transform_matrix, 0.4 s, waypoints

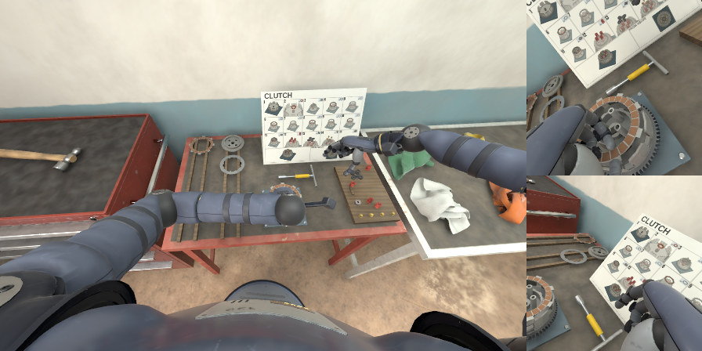R 555 -209 968, -14 34 -93, 72 68 14, 54, tips 15 0 124, 15 94 125, 6 44 74, -10 40 66, -21 39 60. L 406 -50 882, -5 -8 -100, -98 -17 7, 6, tips 17 -32 107, 18 -60 109, 7 -45 63, -10 -43 56, -22 -42 51. Base. Camera 123 6 1475, 58 5 -82, 8 -100 0
right matrix: -0.684 0.716 -0.139 0.555 0.647 0.685 0.335 -0.209 0.335 0.139 -0.932 0.968; gripper: 0.054; thumb: 0.015 0.000 0.124; index: 0.015 0.094 0.125; middle: 0.006 0.044 0.074; ring: -0.010 0.040 0.066; little: -0.021 0.039 0.060
left matrix: 0.178 -0.983 -0.054 0.406 -0.982 -0.173 -0.080 -0.050 0.070 0.067 -0.995 0.882; gripper: 0.006; thumb: 0.017 -0.032 0.107; index: 0.018 -0.060 0.109; middle: 0.007 -0.045 0.063; ring: -0.010 -0.043 0.056; little: -0.022 -0.042 0.051
base: 0.000 0.000 0.000

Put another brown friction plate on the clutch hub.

right matrix: -0.685 0.716 -0.139 0.555 0.647 0.685 0.335 -0.209 0.335 0.139 -0.932 0.968; middle: 0.006 0.043 0.074
left matrix: 0.178 -0.982 -0.060 0.407 -0.981 -0.172 -0.094 -0.051 0.082 0.076 -0.994 0.870; gripper: 0.000; thumb: 0.018 -0.041 0.103; index: 0.020 -0.048 0.102; little: -0.021 -0.041 0.051
